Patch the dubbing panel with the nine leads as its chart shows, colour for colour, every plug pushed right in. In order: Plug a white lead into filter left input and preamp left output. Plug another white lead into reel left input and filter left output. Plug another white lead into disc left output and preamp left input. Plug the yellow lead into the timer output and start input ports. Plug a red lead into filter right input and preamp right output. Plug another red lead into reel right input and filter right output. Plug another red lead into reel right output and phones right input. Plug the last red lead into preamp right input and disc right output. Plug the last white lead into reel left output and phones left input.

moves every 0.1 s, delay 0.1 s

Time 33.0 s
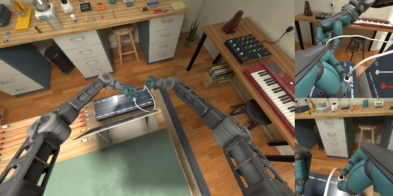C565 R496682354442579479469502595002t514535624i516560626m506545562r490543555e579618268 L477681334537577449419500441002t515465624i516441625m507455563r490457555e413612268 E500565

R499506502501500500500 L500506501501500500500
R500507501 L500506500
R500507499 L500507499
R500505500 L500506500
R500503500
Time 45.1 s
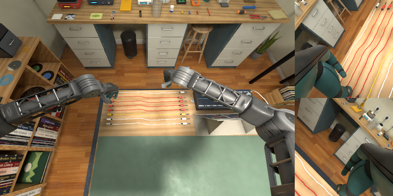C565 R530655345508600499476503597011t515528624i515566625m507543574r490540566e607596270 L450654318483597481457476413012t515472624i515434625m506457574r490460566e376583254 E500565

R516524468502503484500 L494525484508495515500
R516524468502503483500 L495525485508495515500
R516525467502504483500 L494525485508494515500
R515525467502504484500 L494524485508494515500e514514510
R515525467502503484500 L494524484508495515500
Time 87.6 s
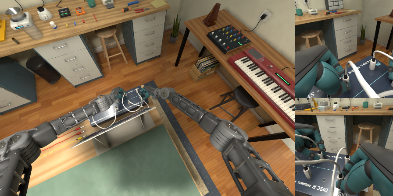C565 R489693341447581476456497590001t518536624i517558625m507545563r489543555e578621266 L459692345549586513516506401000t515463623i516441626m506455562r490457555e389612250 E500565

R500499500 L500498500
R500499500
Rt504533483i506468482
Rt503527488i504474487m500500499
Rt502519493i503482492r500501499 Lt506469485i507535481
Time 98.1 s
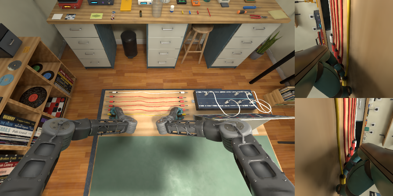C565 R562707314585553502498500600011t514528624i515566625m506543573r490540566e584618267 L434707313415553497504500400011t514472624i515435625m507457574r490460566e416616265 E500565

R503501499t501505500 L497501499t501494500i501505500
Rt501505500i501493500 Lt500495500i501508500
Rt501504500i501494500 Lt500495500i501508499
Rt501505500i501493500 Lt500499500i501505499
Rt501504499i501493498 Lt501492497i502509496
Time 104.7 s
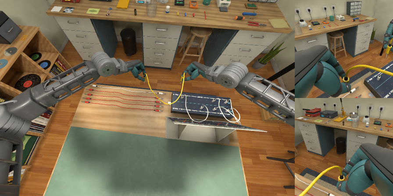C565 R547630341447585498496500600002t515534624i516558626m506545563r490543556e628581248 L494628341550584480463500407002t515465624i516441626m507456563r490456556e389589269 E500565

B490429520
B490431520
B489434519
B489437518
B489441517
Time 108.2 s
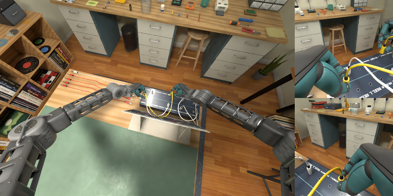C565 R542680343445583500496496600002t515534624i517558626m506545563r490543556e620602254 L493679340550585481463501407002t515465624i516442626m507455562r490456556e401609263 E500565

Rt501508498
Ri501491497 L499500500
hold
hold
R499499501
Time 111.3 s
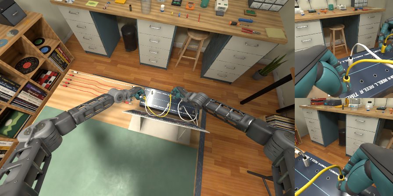C565 R541690343445584500496498600001t517535624i519557626m506545563r490543556e616606255 L491689340550585484464504407001t517464624i524442626m507455562r490456556e405614262 E500565

R501515496t502530487i501471485 L501514496t504471486i497531483
R500516495t503533485i504468483 L498515496t507468484i504534481
R501514494t503534483i505467482 L497513495t507466483i506533482
R501511494 L497511494t506467484
R501510494 L498510494i506532483
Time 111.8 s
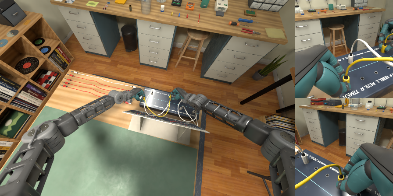C565 R541693343445583500496497600001t517535624i516557625m506545563r490543556e614608255 L491692340551585485464505407001t515464624i517442625m507455562r490456555e406616261 E500565

R501506496 L498506496
R500502498 L499502497
R500500499 L500500498
R499498500 L500498499t507466483
R500498500
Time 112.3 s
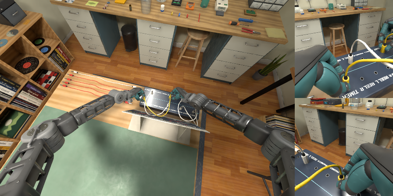C565 R541692343446584499496498600001t516535624i516557626m506545563r490543556e614607256 L492691340550585484463504407001t514464624i516442625m507455562r490456555e406616261 E500565

Rt502527488i505473487m500501499
Rt503528488i505472486
Rt503531486i506469484
R500499500t503525490i505475489 Lt507474489i505525488
R500500500t501509497i502491497 L500500500t502491497i501509497
R500502500t500499500i500501500 L500502500t500501500i500499500
Rt500497500i499503500 Lt500503500i500497500
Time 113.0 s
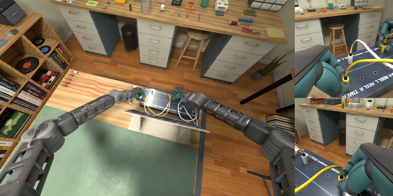C565 R541692343446584499496498600002t515534624i516558626m506546562r490543556e614607256 L492692340550585484463504407002t513465624i516442626m507455562r490456555e406616261 E500565

R500500499t500496500i499505500 L499501500t500504500i499495500
Rt500494500i499508500m500501503r500498504 L499499500t501507500i499493500m500501505r500502504
R501498500t500496500m500499504r500497506 L499497500t501505500m500501504r500503506
R506489500i500503500m500499506r500497507 L495488502i500498500m499501507r500502507
R513478500m500498508r500499506e514482498 L489478504t501500500m499500503r500501506e485486502
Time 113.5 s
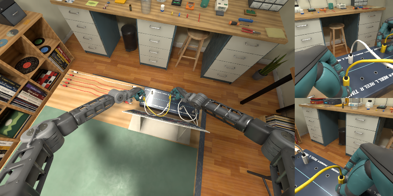C565 R542691343446584499496498600013t515528624i515566626m506545565r490540560e615607256 L491691340550585484463504407012t514472624i515434626m507456566r490459560e406615261 E500565

R519467499500500498500e521475495 L483466507501500502500m500502505r500501504
R521458498499501496500m500499505r500501503e523473491 L480458507501500504500m500501504r500501503
R519453495498501493500t500501500m500500502 L481453506501500507500
R516451494498501490500m500500502 L484452505502499509500m500500502r500500501
R515451495498501489500 L485452506503499510500m500499502
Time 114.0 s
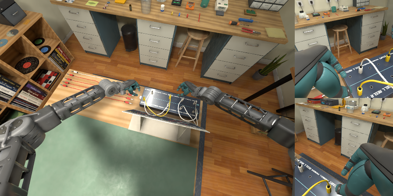C565 R552671342453588499497500600012t515528624i515566626m507543573r490540566e625595252 L482670343543589486464503407011t515472624i515434626m506457572r490460566e395604262 E500565

R515451494498501488500 L485452505502499511500
R514451493498502488500 L486451505502499511500
R514451494498502488500 L486451505502500511500e492472505
R514452494498501488500 L485452505502500511500e493470505
R513453494498501488500 L486453505502499511500
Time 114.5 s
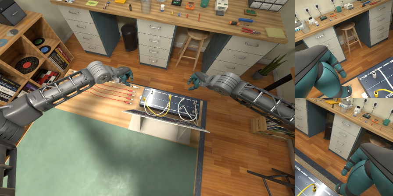C565 R561645339473596498501502600011t515529624i515566626m507543574r490540566e632583247 L473644345524597491465500406011t515472624i515434626m507457574r490460566e388589264 E500565

R511461495498501490500e503482500 L489461504502499509500
R508470496498501493500 L492471503502500507500
R505484498 L496485501
R501495499499500499500 L499495500
hold
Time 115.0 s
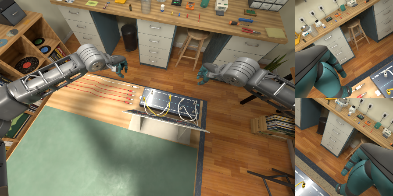C565 R566629336485599496503504600011t515529624i515566626m507543574r490540566e634575246 L468628347512599494466499406011t515472624i515434626m507457574r490460566e386580265 E500565

hold
hold
hold
R500501500 L500500500
hold
R500501500
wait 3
B500502500
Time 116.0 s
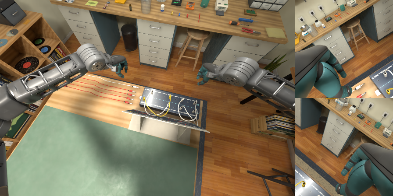C565 R566629336486599496503505600011t515529624i515566626m507543574r490540566e634575247 L468628347513599494466498406011t515472624i515434626m507457574r490460566e386580265 E500565

B501507498
B504514496
B507522494
B508530492
B509537490
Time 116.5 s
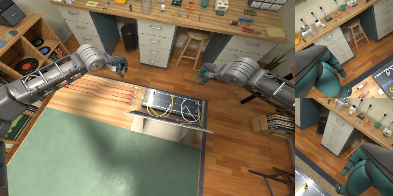C565 R566629337486599496503505600011t515529624i515566626m507543574r490540566e635575247 L468628347513599494466499406011t515472624i515434626m507457574r490460566e387580264 E500565

B511543488
B512548487
B513554486
B514559485
B514563483
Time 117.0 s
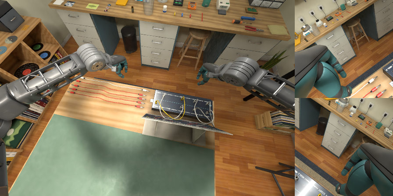C565 R566629336486599496503505600011t515529624i515566626m507543574r490540566e637575247 L468628347513599494466498406011t515472624i515434626m507457574r490460566e389580264 E500565

B513566482
B513568482
B513570481
B512571481
B510571481
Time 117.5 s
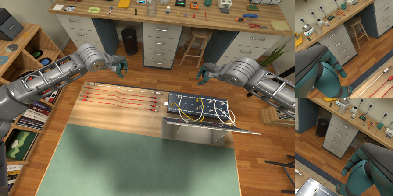C565 R566629337486599496503505600011t515529624i515566626m507543574r490540566e637575247 L468628347512599494466498406011t515472624i515434626m507457574r490460566e390580264 E500565

B509570482
B509568482
B507565483
B505561484
B505556485
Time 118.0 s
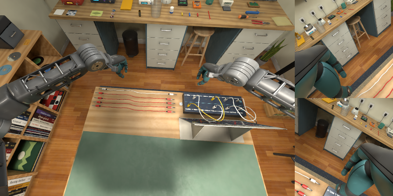C565 R565629337486599496503505600011t515529624i515566626m507543574r490540566e637575247 L468628347512599494466498406011t515472624i515434626m507457574r490460566e389580264 E500565

B504551487
B502546488
B502540490
B502532491
B500525493
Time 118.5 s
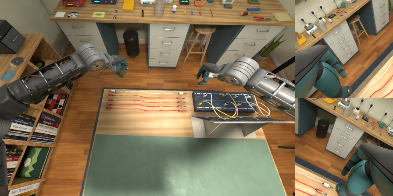C565 R565629336486599496503505600011t515529624i515566626m507543574r490540566e635575247 L468628347512599494466498406011t515472624i515434626m507457574r490460566e388580265 E500565

B500517495
B501509498
hold
hold
hold
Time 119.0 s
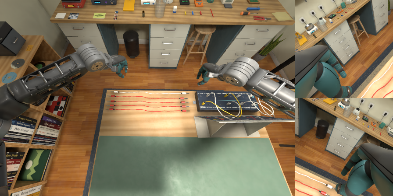C565 R566629337486599496503505600011t515529624i515566626m507543574r490540566e634575247 L468628347513599494466498406011t515472624i515434626m507457574r490460566e386580265 E500565

hold
hold
hold
R498507498500500496500 L497507497501499504500
R496516496500500492500 L493516494502498508500
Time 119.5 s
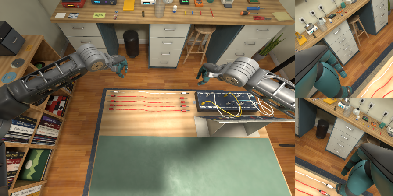C565 R566629337486599496503505600011t515529624i515566626m507543574r490540566e634575247 L468629347512599494466498406011t515472624i515434626m507457574r490460566e386580265 E500565

R494525494500499488500 L490525490502497512500
R494530493500499485500 L488530488503496515500
R493533492500499483500 L487533487504496516500
R493533492501499483500 L486533487504496517500
R492533492501499483500 L486534487503496517500e507507504
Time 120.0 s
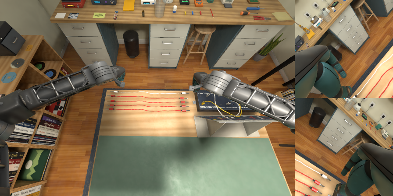C565 R564644333512599496503504600011t515529624i515566626m507543574r490540566e629580253 L461644341487599499473496404011t515472624i515434626m507457574r490460566e386582265 E500565

R493534492500500483500e480512521 L487533487504496517500e509508505
R493534493500500483500 L487533488504496517500e510510505
R493534493500499483500 L487534488503496516500
R493534492500499483500 L487535487503496516500
R493534491500499483500 L486534487504496517500
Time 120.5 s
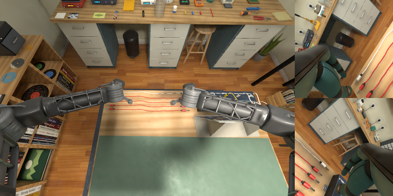C565 R561662329542591497502502600011t515529624i515566626m507543574r490540566e618587263 L453662334457590502482494402011t515472624i515434626m507457574r490460566e391588267 E500565

R493535491500499483500 L487534487504496517500
R493535492500500483500e468519516 L487535488504496517500e520517506
R493535493500500483500 L488535489504496516500e523518506
R494534494500499484500 L489534490503496516500e525521504
R495535494500499484500 L491535491503496517500e530524503
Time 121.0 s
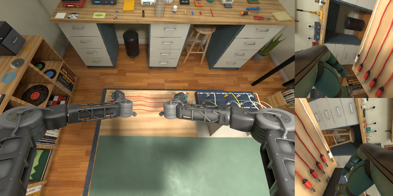C565 R559680325569573498502501600011t515529624i515566626m507543574r490540566e601598272 L445680328432573503492497400011t515472624i515434626m507457574r490460566e401597270 E500565

R496534495500499484500 L494535493503496516500e533525502
R496528497500499486500 L496528495503497513500
R497521498501499490500 L497520497503498510500
R499511498 L499511498
R500504499500500499500 L500504499500499502500
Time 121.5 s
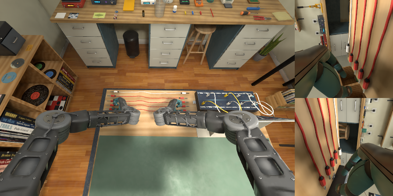C565 R557694323584554500500500600011t515529624i515566626m507543574r490540566e584610273 L441694325416554502498500400011t515472624i515434626m507457574r490460566e416609271 E500565

hold
L500499501500500500500
R501501500 L499501500
R509507499500499500500 L491507499500499499500
R517514499500499499500 L484515499500498500500
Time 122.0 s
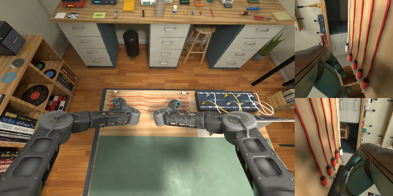C565 R558695323584554500500500600011t515529624i515566626m507543574r490540566e583611273 L441694325415553501499500400011t515472624i515434626m507457574r490460566e417610270 E500565

R516521498 L485521499500498500500
R510524499 L491523499
R504520498 L496517499
R501514498 L499509499
R499509499 L500504499
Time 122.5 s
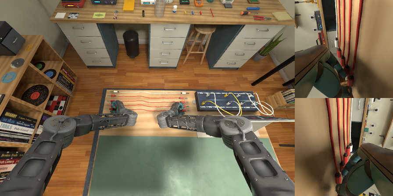C565 R564705322585553500500500600011t515529624i515566626m507543574r490540566e583615270 L435704324415553499501500400011t515472624i515434626m507457574r490460566e418615267 E500565

R499506499 L500503498
R500503499 L500504496
L500505496
L500506497
Rt501499500i500499499 L500505499e504500501
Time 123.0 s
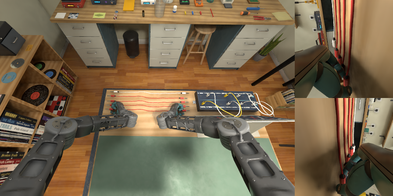C565 R564707321585553501500500600011t514529624i515566626m507543574r490540566e581617269 L435706323416554499501500400011t515472624i515435626m507457574r490460566e419616267 E500565

hold
hold
Li500499500
Rt501503500i500498500
Rt501508499i501493499m500500498r500500498 Lt501496500i501504500
R502501499t502514496i502487496m500500497r500500497 L499502499
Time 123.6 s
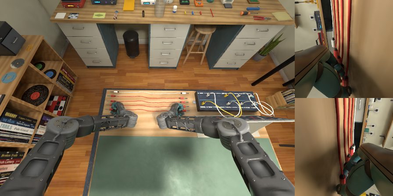C565 R564707321585553500500500600011t514529624i515565625m507544574r490540566e582617269 L435707323415553499501501400011t514472624i515435625m507456574r490460566e420616267 E500565

R503502499t503517495i503483495m500500497 L498501499t501496500i501505500
R502502499t502514495m500500497r500500497 Lt501496500i501506500
Ri502487496m500500497r500500497 Li501506500
R501501498m500500497 Lt500497500i501506500
Rt502514495i502486495m500500497r500500497 L499501497t500501500
